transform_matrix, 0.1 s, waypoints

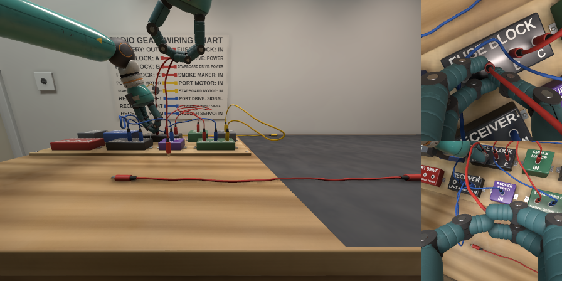R 532 79 231, 46 34 -82, 32 -92 -20, 0, tips 0 -7 129, 12 3 130, -12 3 131. L 688 198 57, 28 -23 -93, -48 -87 6, 0, tips 0 5 143, 12 -12 148, -12 1 143. Base. Head 0 13. Camera 190 0 124, 98 0 -22, 0 -100 0
right matrix: 0.829 0.320 0.458 0.532 0.170 -0.925 0.340 0.079 0.533 -0.205 -0.821 0.231; gripper: 0.000; thumb: 0.000 -0.007 0.129; index: 0.012 0.003 0.130; middle: -0.012 0.003 0.131
left matrix: 0.827 -0.485 0.283 0.688 -0.434 -0.872 -0.225 0.198 0.356 0.063 -0.932 0.057; gripper: 0.000; thumb: 0.000 0.005 0.143; index: 0.012 -0.012 0.148; middle: -0.012 0.001 0.143
base: 0.000 0.000 0.000
head: 0.000 0.219

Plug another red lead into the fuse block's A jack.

right matrix: 0.830 0.326 0.453 0.533 0.175 -0.923 0.343 0.079 0.530 -0.205 -0.823 0.231; thumb: 0.000 -0.004 0.127; index: 0.012 0.001 0.129; middle: -0.012 -0.001 0.128
left matrix: 0.832 -0.485 0.270 0.686 -0.436 -0.872 -0.224 0.198 0.344 0.068 -0.936 0.050; thumb: 0.000 -0.016 0.131; index: 0.012 0.011 0.136; middle: -0.012 0.011 0.137
head: -0.006 0.217
